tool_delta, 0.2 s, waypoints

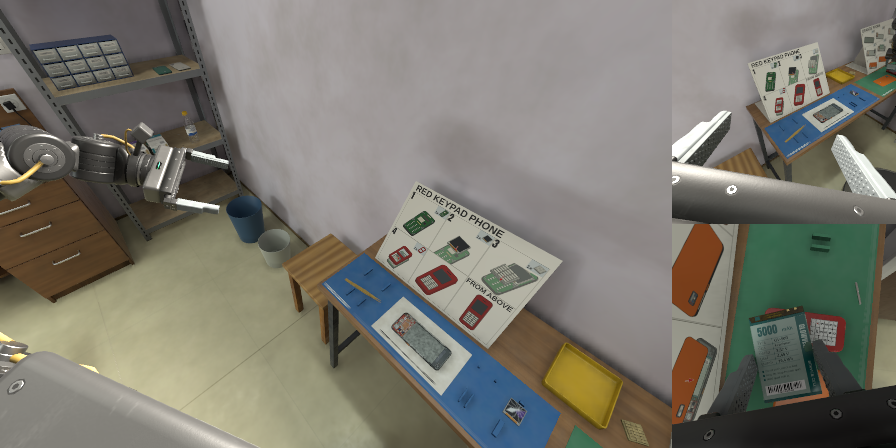R 668 708 -124, 32 90 -28, -49 -10 -87, 61. L -250 352 475, 91 38 14, 4 26 -97, 110. Camera 776, 0 70 71, 100 0 0

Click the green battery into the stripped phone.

R446484470516503468495 L500500500
